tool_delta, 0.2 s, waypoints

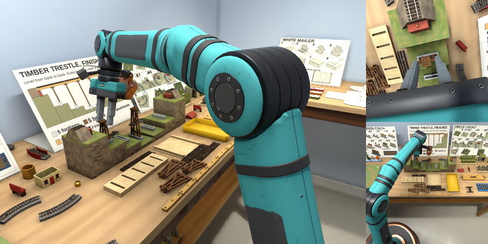R -244 314 783, -14 96 -23, -84 0 54, 33. Base. Camera 445, 0 38 92, 100 1 0

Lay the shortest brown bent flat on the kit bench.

R501500495500500500496 B500500500
